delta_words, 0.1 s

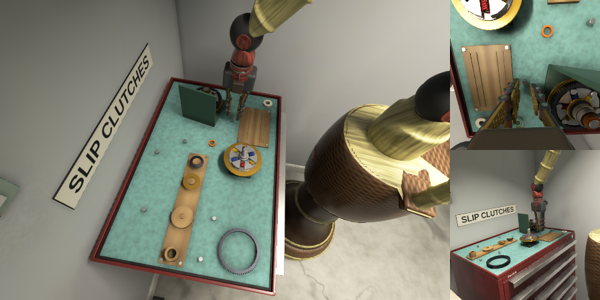R 73 560 497, 0 100 0, -99 0 16, 22. Camera 609, 7 85 52, 100 -8 0

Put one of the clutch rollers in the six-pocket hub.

R left 1 down 4 open 1
